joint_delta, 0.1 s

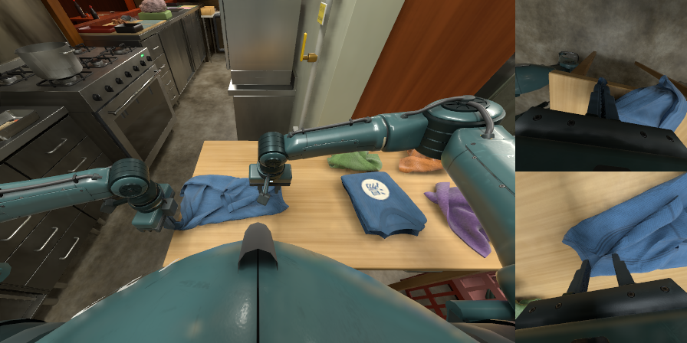R joints 88 20 -106 105 72 -75 90, 427 -34 855, 20 -1 -98, 1 100 -1, 40. L joints 65 67 -88 130 70 -81 -26, 320 251 835, 0 0 -100, 100 -1 0, 3. Torso joints 382. Base. Head 0 49. Camera 108 0 1307, 66 0 -75, 0 -100 0

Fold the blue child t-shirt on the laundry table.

R479474495470484509504500 L500500500500500500499498 B500500500 E500500
